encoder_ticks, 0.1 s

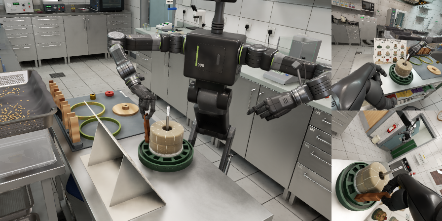R joints 93 50 -102 98 119 -36 -63, 503 -122 178, 33 15 -93, 1 99 16, 4, tips 15 38 124, 23 56 126, 6 56 125, -10 43 56, -22 42 51. L joints 82 75 -75 86 138 -72 -8, 431 318 293, -35 -62 -70, -87 49 0, 43, tips 15 -7 124, 15 -86 125, 6 -44 74, -10 -40 66, -22 -39 59. Torso joints 370. Base. Camera 1427 405 741, -81 -38 -45, -45 89 5
3109,2621,890,3166,3402,1635,1327,4,15,38,124,23,56,126,6,56,125,-10,43,56,-22,42,51,2981,2902,1200,3032,3613,1233,1957,43,15,-7,124,15,-86,125,6,-44,74,-10,-40,66,-22,-39,59,370,0,0,2048

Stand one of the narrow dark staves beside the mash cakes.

3162,2606,826,3223,3290,1683,1432,0,17,60,115,21,45,121,5,47,120,-10,43,56,-21,41,52,2983,2901,1201,3031,3612,1231,1959,43,15,-7,124,15,-86,125,6,-44,74,-10,-40,66,-21,-39,59,369,0,0,2048
